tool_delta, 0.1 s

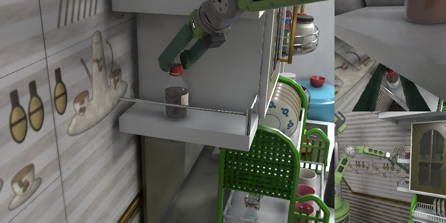R 20 285 976, -30 59 75, 93 0 37, 30. Camera 432, 0 39 92, 100 1 0

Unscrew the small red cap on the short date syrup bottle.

R500499500499500501515
